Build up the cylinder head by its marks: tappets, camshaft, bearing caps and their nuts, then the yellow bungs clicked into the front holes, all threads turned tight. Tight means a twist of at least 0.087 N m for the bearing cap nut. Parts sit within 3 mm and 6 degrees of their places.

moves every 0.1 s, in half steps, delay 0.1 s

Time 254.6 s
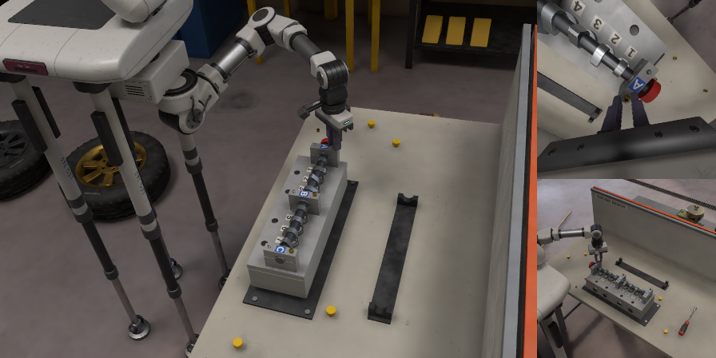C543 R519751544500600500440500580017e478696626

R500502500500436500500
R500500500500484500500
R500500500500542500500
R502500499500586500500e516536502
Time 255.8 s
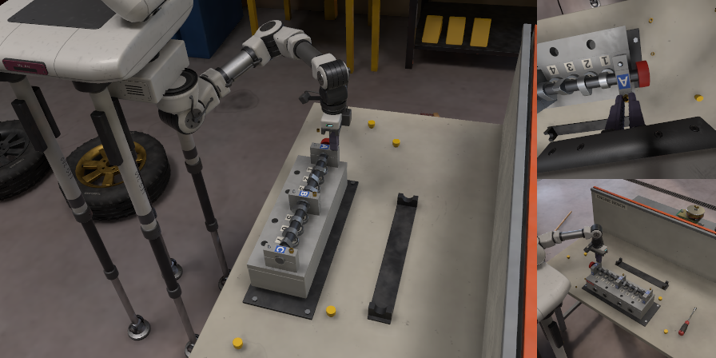C543 R519751544500600500539500592009e481707626

R499500503500608500500e498498501
R499500503500608500500
R501500504500608500500e497496502
R502500503498610501500e497494502
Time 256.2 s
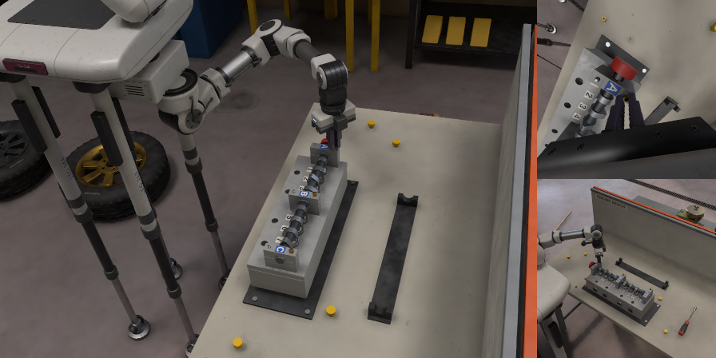C543 R519751544500600500593500536009e482708626

R502500503500610500500
R502500503500608500500e500500500
R503500505500608500500e497492502
R503500505500608500500
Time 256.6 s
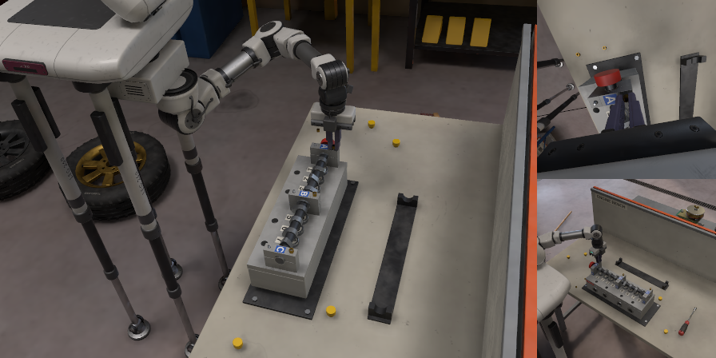C543 R518751544500600500590500457009e482708626

R505500504500608500500e497494502
R505500504499608498500e496490501
R505500504499608498500
R506500501499608498500e498498501
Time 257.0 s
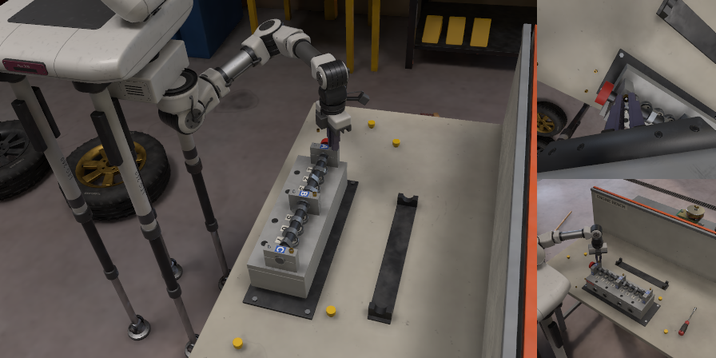C543 R518751544499600500541500409009e481707626

R506500501499608498500e498496501
R506500501499608498500
R506500501499610498500
R506500501499602498510
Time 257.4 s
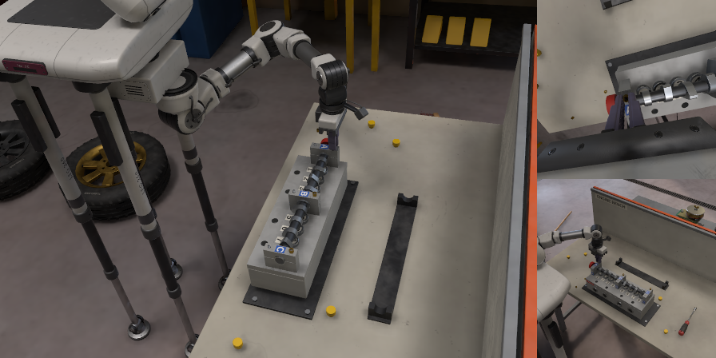C543 R518751544499600500454500411009e482709626

R504500499499564498508
R504500499497524499500
hold
hold
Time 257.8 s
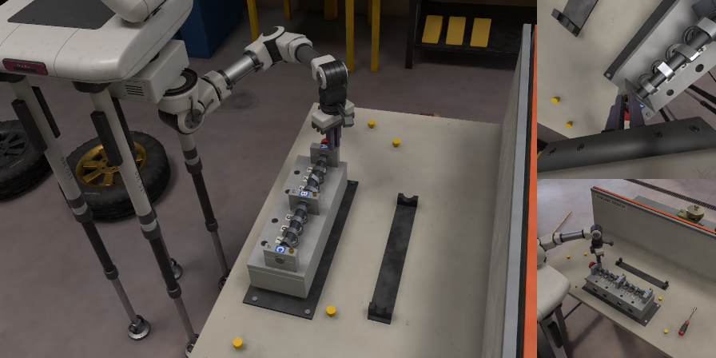C543 R518751545500600501417500444009e483713626

hold
hold
hold
hold
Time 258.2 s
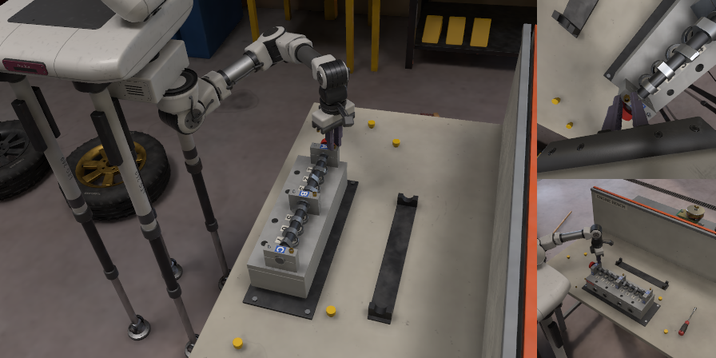C543 R518751545499600500417500444016e483713626

hold
hold
hold
R500500500502456499500
R500500500502410499500
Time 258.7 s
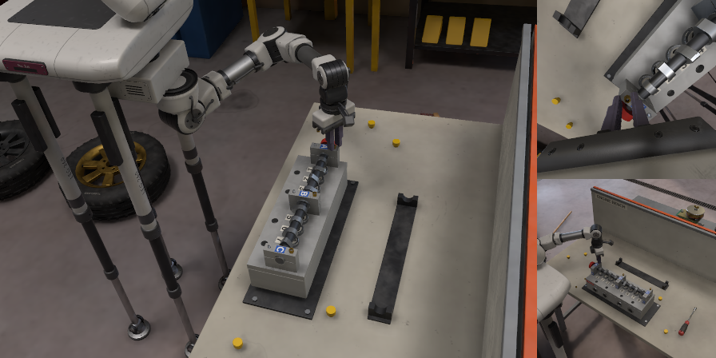C543 R519751544500600500419500441017e483713626

R500500500500392500500e489466502
R500500500500392500500
R500500500500390500500
R500500500500390500500
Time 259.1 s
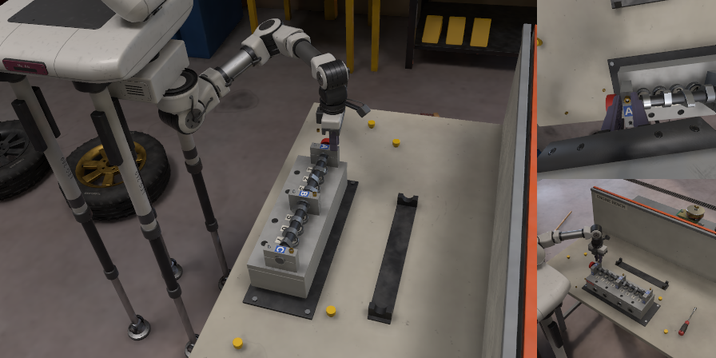C543 R519751544500600500485500401017e481706626

R500500500500392500500
R500500500500392500500
R500500500500390500500
R500500500500390500500e492478498
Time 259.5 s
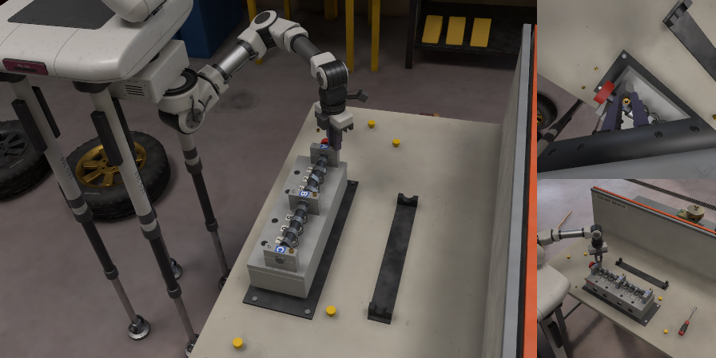C543 R519751544500600500552500415017e479700626

R500500500500392500500e497492499
R500500500500392500500e497494499
R500500500500390500500e500502500
R500498500500390500500
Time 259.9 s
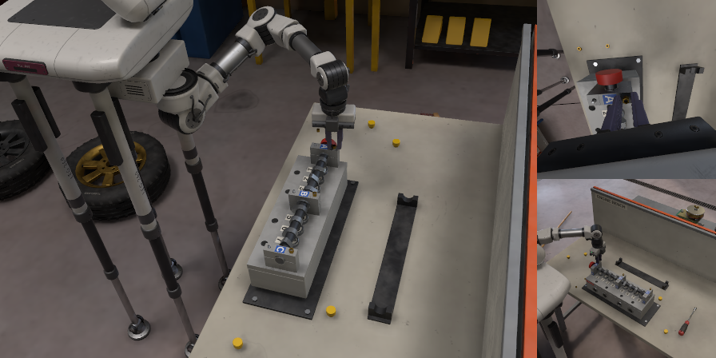C543 R519751544500600500599500489017e478696626

R500500500500392500500e501504502
R500500500500392500500e501504502
R500500500500392500500e506514501
R500500500502390499500
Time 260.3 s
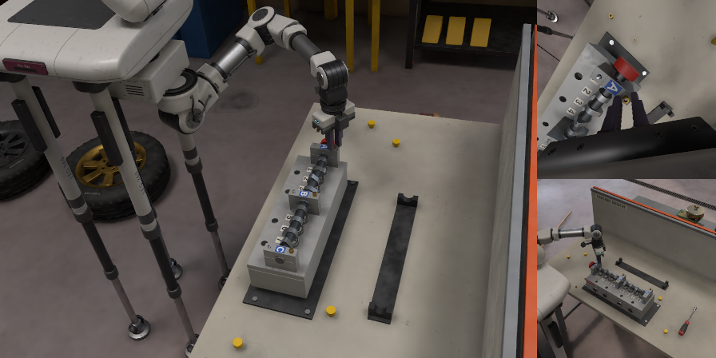C543 R519751544500600500583500556017e478697626

R500500500500390500500e502502499
R500500500500392500500e503506501
R500500500500392500500e500500500
R500500500501390502500e502502499
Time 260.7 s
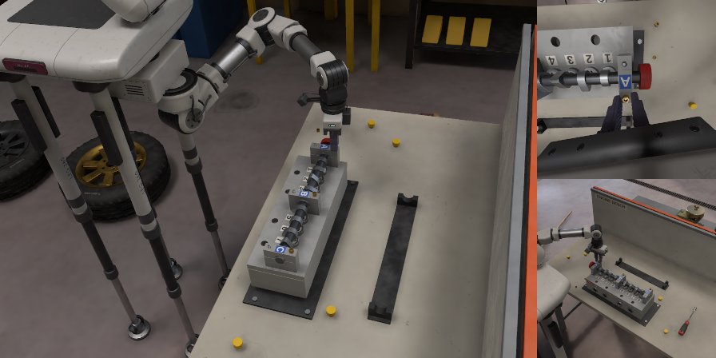C543 R519751544500600500507500600017e478697626

R500500500500390500500
R500500500502392499500e502504499
R500500500502392499500e502502499
R500500500500398500483e500500500
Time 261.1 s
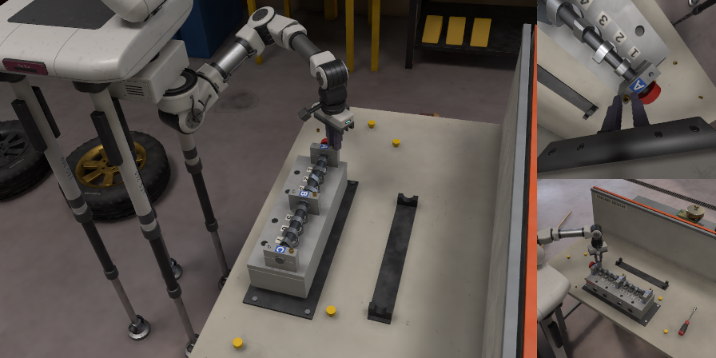C543 R519751544500600500433500574017e478697626

R500498500500436500500
R500500500500476500500
hold
hold
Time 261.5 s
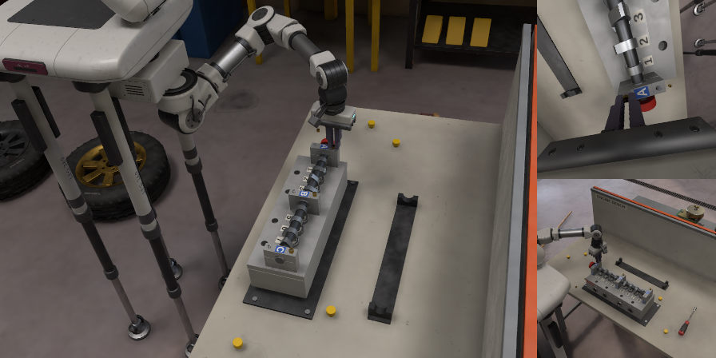C543 R519751544500600500410500543009e478696626

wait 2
R502502499500544500500
R502502499500588500500e514536503
R502502499498604501500
R500502500498606501500
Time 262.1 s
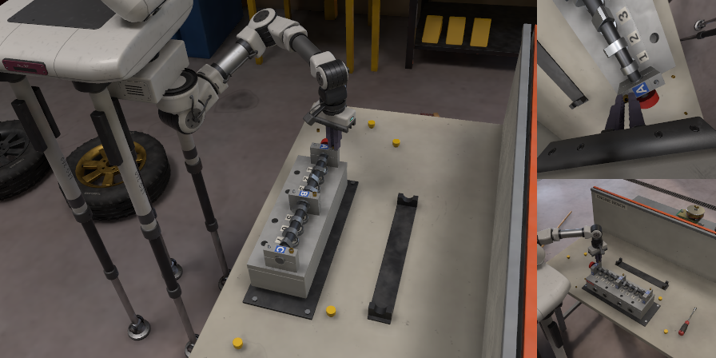C543 R519751544500600500427500568009e479699626

R500502500498606501500
R500502500500606500500
R500500500500606500500
R501500502498606501500e499504503
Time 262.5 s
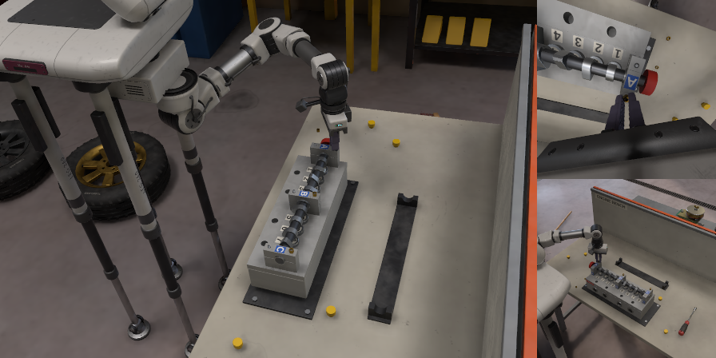C543 R519751544500600500486500599009e481706626

R501500502498604501500
R501500502500604500500e501506502
R501500502500604500500e497494502
R501500502499604498500
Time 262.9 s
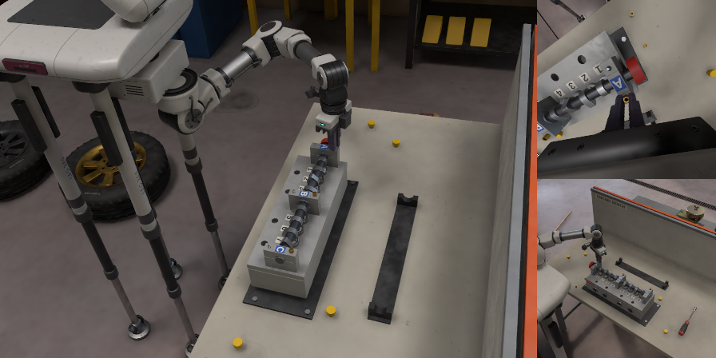C543 R519751544500600500567500574009e482708626

R502500503500604500500e499506503
R502500503500606500500e497492502
R502500503500606500500
R502500503500604500500e497494502
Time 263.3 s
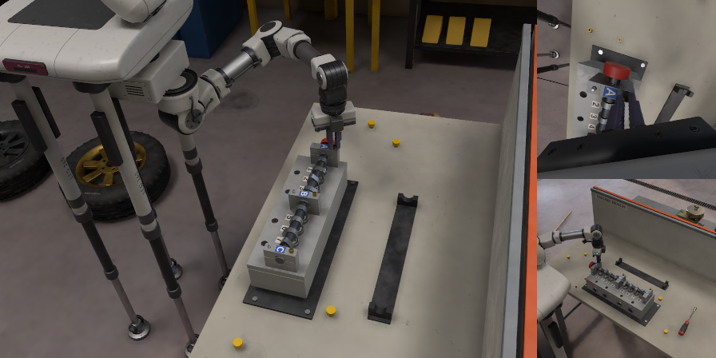C543 R518751544500600500600500506009e482708626

R502500503500604500500e496488501
R502500503500604500500
R504500502500604500500e499502503
R504500502500600500500e497492502
